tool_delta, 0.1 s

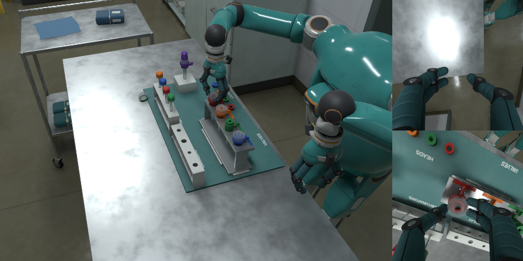R 63 789 1111, -1 100 -1, 72 0 -69, 32, tips 0 -26 145, 12 24 146, -12 23 146. L 283 694 602, -1 100 -1, 99 1 14, 34, tips 0 26 145, 12 -25 147, -12 -25 146. Base. Camera 945, 0 65 76, 100 0 0

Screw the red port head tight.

R502500500500500555485t500511497i500493498m500496499 L500501499500500500499i500500500m500500500 B500500500
